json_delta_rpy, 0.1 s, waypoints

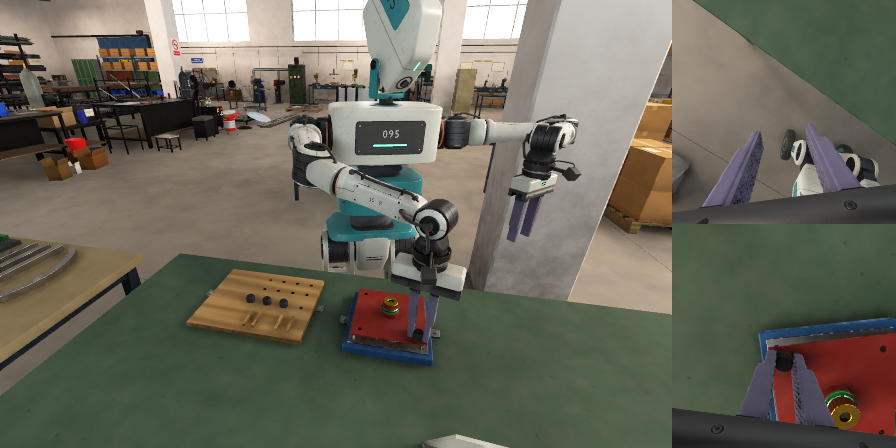R 578 -30 48, 1 0 -100, -54 -84 0, 20. L 341 330 136, 0 0 -100, 42 -91 0, 54. Base. Camera 1061 -263 539, -90 10 -43, 11 99 1

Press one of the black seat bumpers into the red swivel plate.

{"right": {"position": {"x": -0.2, "y": -0.1, "z": 1.9}, "rotation": {"roll": 0.1, "pitch": 0.1, "yaw": -0.3}, "grip": 0.27}, "left": {"position": {"x": 0.6, "y": -0.6, "z": -0.1}}}
